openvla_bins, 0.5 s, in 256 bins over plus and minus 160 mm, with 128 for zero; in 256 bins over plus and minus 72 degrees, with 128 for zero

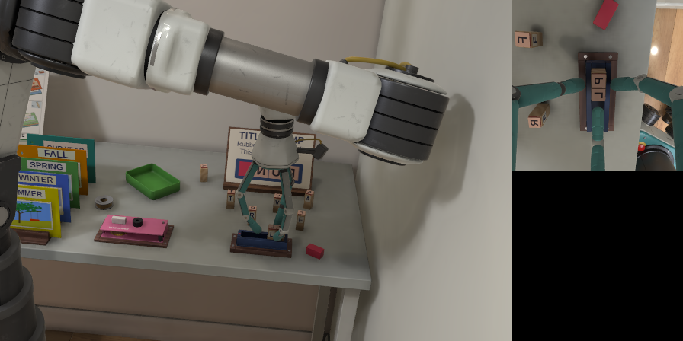R 28 112 1136, -4 89 45, -54 36 -76, 34, tips 0 -23 199, 20 12 200, -20 12 199. Base. Camera 1358, 7 -88 -47

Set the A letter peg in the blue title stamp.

159 83 168 128 142 136 50 128 128 128 128 128 128 127 128 128 128 128 128
